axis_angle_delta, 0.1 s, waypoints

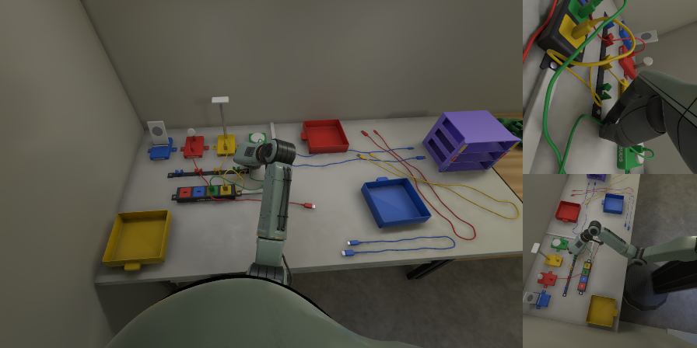R 687 -164 20, 40 -27 -88, 62 78 4, 0, tips 20 48 149, 22 63 151, 8 53 87, -13 49 77. Base. Head -17 51. Camera 102 -22 720, 60 -18 -78, -29 -96 0

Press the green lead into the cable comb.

position: 1.2 0.6 2.9; rotation: 0.51 0.76 0.40 12.0; thumb: 0.0 0.8 -0.3; index: 0.1 -0.8 -0.3; middle: 0.0 0.0 -0.6; ring: 0.0 0.0 -0.5
base: 0.0 0.0 0.0
head: 0.2 0.0
